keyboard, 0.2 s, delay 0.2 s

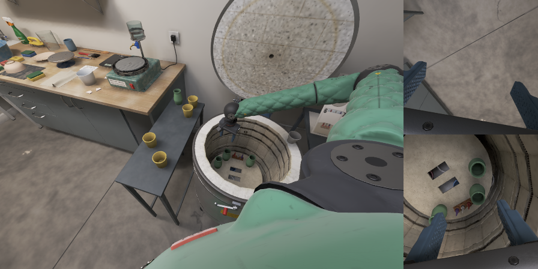R 155 735 592, 0 100 0, -82 0 57, 66. L -865 214 38, 0 100 0, -87 0 -50, 110. Base. Head -30 50. Camera 1267, 0 77 64, 100 0 0

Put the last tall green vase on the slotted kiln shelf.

R> d3 r47 w3
